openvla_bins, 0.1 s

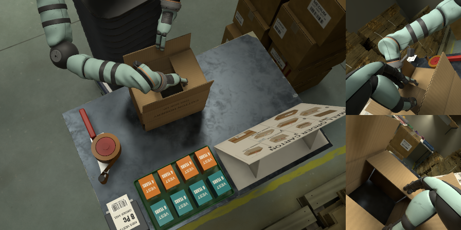R -10 -101 1224, -5 29 96, 94 -31 15, 81, tips 14 -6 103, 18 89 104, 3 90 104. L -41 -244 1151, -14 53 83, 12 -83 55, 30, tips 13 -18 104, 18 -60 106, 3 -61 105. Base. Camera 2092, 2 -37 -93

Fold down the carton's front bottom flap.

128 128 128 128 128 128 255 128 128 128 128 128 128 128 128 128 124 127 129 132 123 110 94 128 128 128 128 128 128 128 128 128 128 128 128
